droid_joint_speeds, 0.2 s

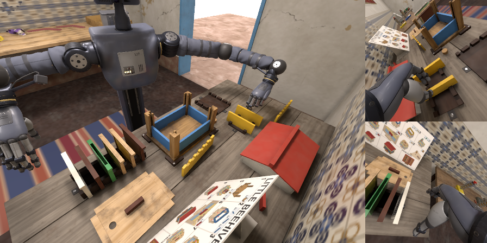R joints 1 87 18 120 78 -76 30, 456 -405 223, 0 0 -100, 100 0 0, 96, tips 15 -12 123, 21 106 124, 4 106 125, -13 107 122, -28 104 102. L joints 65 71 -58 63 117 -90 -85, 497 505 108, 0 0 -100, -26 97 0, 22, tips 15 -28 125, 24 -65 126, 7 -65 125, -10 -40 66, -22 -39 60. Torso joints 632. Base. Camera 932 -188 635, -63 38 -67, 49 87 4

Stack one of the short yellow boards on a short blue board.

[0.00, 0.03, -0.02, 0.00, 0.01, 0.03, 0.02, 0.00, 0.000, 0.000, 0.000, 0.000, 0.000, 0.000, 0.000, 0.000, 0.000, 0.000, 0.000, 0.000, 0.000, 0.000, 0.000, -0.02, -0.02, -0.01, -0.03, 0.00, 0.01, -0.03, 0.77, 0.000, 0.000, 0.000, 0.000, 0.000, 0.000, 0.000, 0.000, 0.000, 0.000, 0.000, 0.000, 0.000, 0.000, 0.000, 0.002, 0.000, 0.000, 0.00]
